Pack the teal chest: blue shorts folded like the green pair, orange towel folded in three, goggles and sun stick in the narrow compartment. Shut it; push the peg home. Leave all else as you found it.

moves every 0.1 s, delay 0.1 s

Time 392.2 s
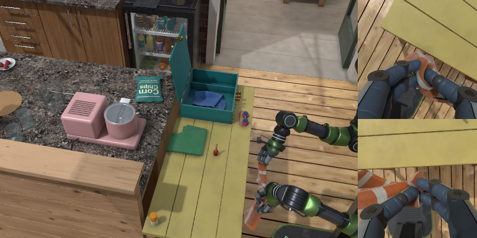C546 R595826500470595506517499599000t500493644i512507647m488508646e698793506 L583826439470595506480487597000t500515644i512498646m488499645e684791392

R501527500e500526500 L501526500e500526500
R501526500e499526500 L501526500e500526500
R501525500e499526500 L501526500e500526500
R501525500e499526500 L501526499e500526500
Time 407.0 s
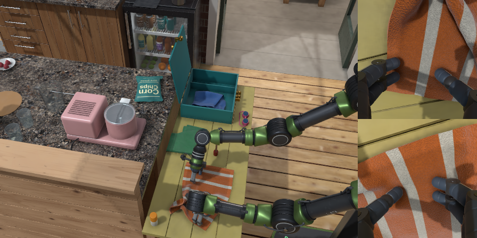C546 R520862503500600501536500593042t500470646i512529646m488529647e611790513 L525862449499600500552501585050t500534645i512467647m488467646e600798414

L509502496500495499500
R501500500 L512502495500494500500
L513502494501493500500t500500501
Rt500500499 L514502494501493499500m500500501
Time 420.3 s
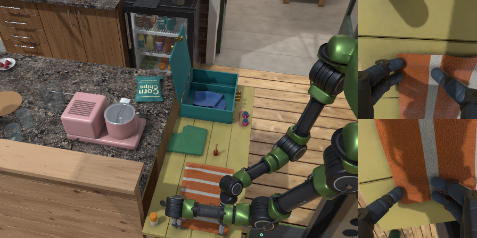C546 R548862436500600500530500595039t500471645i512527647m488527647e625801500 L499862446500600500525500597039t500528646i512472647m488472647e579792413

Rt500505500i500494500m500494500 L502503500t500495500i500505500m500506500
R501502500t500505500i500495500m500495500 Lt500495500i500505500m500505500
Ri500495500m500495500 Lt500495500m500505500
R502503500t500505500i500495500m500495500 Lt500495500i500505500m500505500
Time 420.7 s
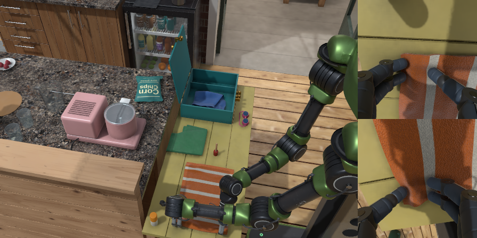C546 R547862436500600500530500595027t500477645i512521647m488521647e625801500 L499862446500600500525500597029t500523646i512478646m488477647e579792413

Rt500505500i500495500m500495500 Lt500495500i500504500m500505500
R502503501i500495500m500495500 Lt500495500i500504500m500505500
Rt500504500i500495500m500495500 Lt500495500i500504500m500505500
Rt500504500i500495500m500495500 Lt500495500i500504500m500505500
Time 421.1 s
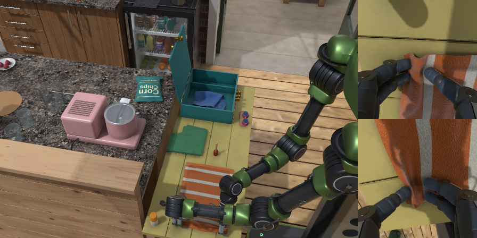C546 R547862436500600500530500595017t500482645i512516647m488516647e625801500 L499862446500600500525500597019t500518646i512482646m488482646e579792413

Rt500504500i500495500m500495500 Lt500495500i500504500m500505500
Rt500505500i500494500m500495500 Lt500495500i500504500m500505500
Rt500505500i500494500m500495500 Lt500495500i500504500m500505500
Rt500505500i500494500m500495500 Lt500495500i500504500m500505500
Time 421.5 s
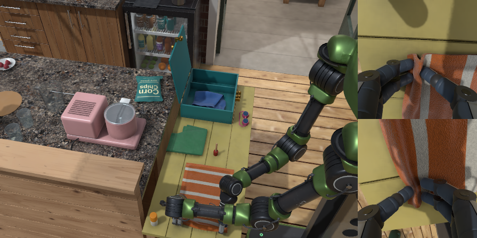C546 R547862436500600500530500595008t500486645i512512647m488511647e625801500 L499862446500600500525500597009t500513646i512487646m488488646e579792413

Rt500505500i500494500m500495500 Lt500495500i500504500m500505500
Rt500505500i500494500m500495500 Lt500500499i500505500m500506500
Rt500501500i500493500m500494500 Lt500501499i500505500m500506499
Ri500498499m500493499 Li500506500m500502499
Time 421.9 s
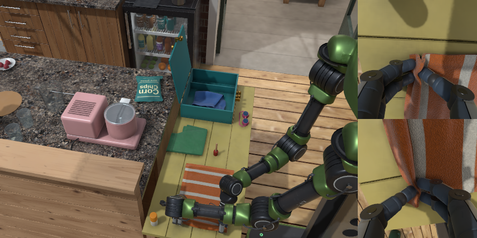C546 R547862436500600500530500595001t500490646i512508648m488509647e625801500 L499862446500600500525500597004t500510646i512490647m488490648e579792413

R502503500t500508497i500492497m500493497 Li500506500
Rt500519491i500485492m500486493 Lt500501500i500506499
Rt500528484i500477488m500479488 Lt500496499i500504498m500504499
Rt500530482i500476487m500477487 Lt500485493i500512494m500512495
Lt500476487i500519490m500519491
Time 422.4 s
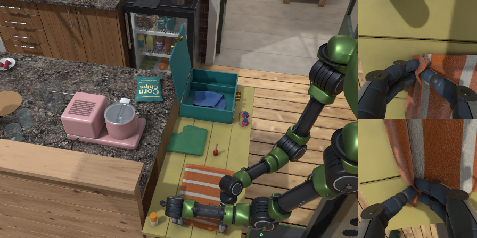C546 R547862436500600500530500595000t500491646i512506647m488506647e625801500 L499862446500600500525500597003t500513645i512494647m488492647e579792413

Rt500528483 Lt500474485i500522488m500521489
hold
R502503501 L502503500
hold
hold
hold
L501503500
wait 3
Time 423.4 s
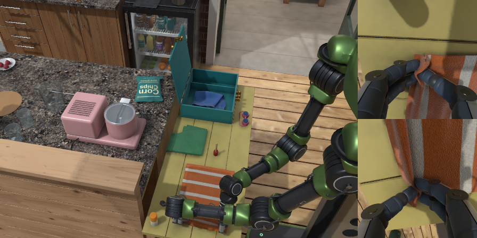C546 R547862436500600500530500595000t500492645i512505647m488506647e625801500 L499863446500600500525500597000t500510644i512495646m488495646e579792413

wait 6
R502500503499500500500 L502499503
R503496506 L503494506499500500500
R503491509 L503490509
R504488510499499500500 L503487511
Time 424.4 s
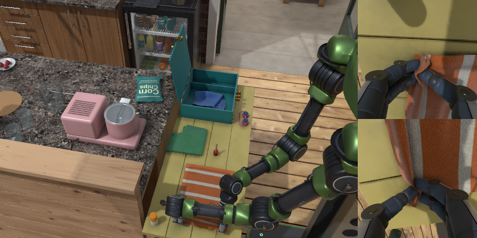C546 R548862437500600499530501595000t500492645i512505647m488506647e625801501 L500862447500600500525500597000t500510644i512495646m488495646e579792413

R504486511498499500500 L504485512498500501500
R504486512497500500500 L504484513497500501500
R504485513496500501500 L504483514497500501500
R504484515496500501500 L504483515496500500500
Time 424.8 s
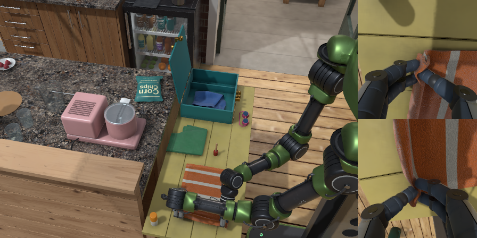C546 R548857441500600497529503595000t500492645i512505647m488506647e628802503 L501857451499600497525503597000t500510644i512495646m488495646e580793415

R504484517496500501500 L504483517496500500500
R504483518495500501500 L504483518496500501500
R505484519495500501500 L505484518496500501500
R505485519495500501500 L505486519496500501500
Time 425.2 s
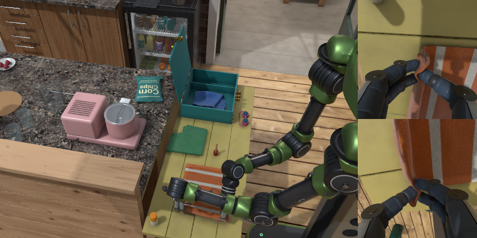C546 R549851446499600491529509595000t500492645i512505647m488506647e632803506 L502851456499600492525508597000t500510644i512495646m488495646e580792417

R506489519495500501500 L505489519495500501500
R505493519495500501500 L505492519495500501500
R505499519494500501500 L505498519495500501500
R505503519493500501500 L505503519494500501500
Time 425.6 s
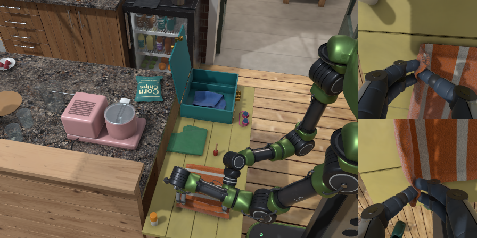C546 R551848453497599485529515594000t500492645i512505647m488506647e637803510 L503848463498599487525514596000t500510644i512495646m488495646e580792421

R505509520492500502500 L505508519493500502500
R505512519492500502500 L505511520493500502500
R505514519493500502500 L504513519494500502500
R504514518493500502500 L504514518494500502500
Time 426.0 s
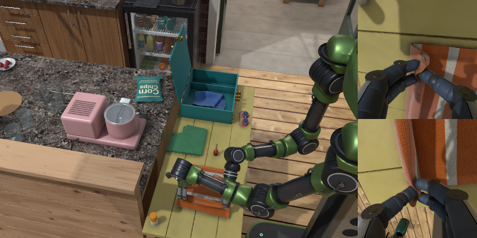C546 R552851459496597476529525593000t500492645i512505647m488506647e642804512 L504851469496598478524522595000t500509644i512495646m488495646e580790425

R504514517493500502500 L505513517494500502500
R504513516492500502500 L504512516493500502500
R504512515492500501500 L504511515493500501500
R504511514493500501500 L504511514494500501500
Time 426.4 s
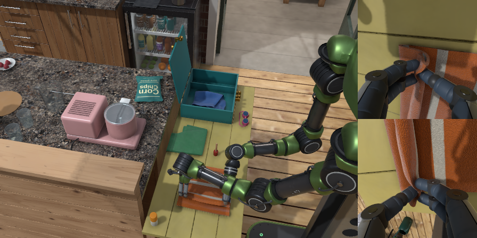C546 R553855465494594467528533590000t500492645i512505647m488506647e647804513 L505855475494595471524530592000t500509644i512495646m488495646e579788430

R504511513493500501500 L504510513495500501500
R504509511494500502500 L504509511495500502500
R503506508496500501500 L503505508
hold
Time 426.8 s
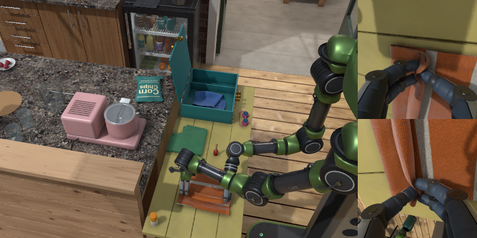C546 R554859469492591459528541587000t500492645i512505647m488506647e649803513 L506859479493593464523536590000t500509643i512495646m488495646e577785435

R501501501
hold
hold
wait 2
R501500499 L500500499
